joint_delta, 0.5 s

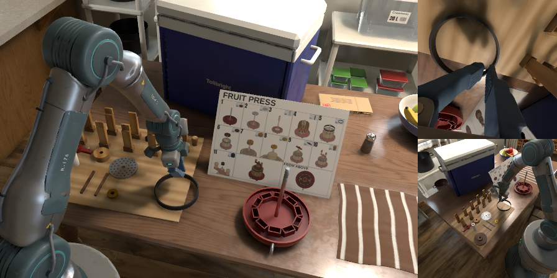R joints 25 33 119 -10 17 75, 497 -233 837, 17 -13 -98, 99 -1 17, 9. Torso joints 143. Base. Camera -299 -365 1706, 74 4 -67, 7 -100 2

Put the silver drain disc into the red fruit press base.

R462488523472471304501 B500500500
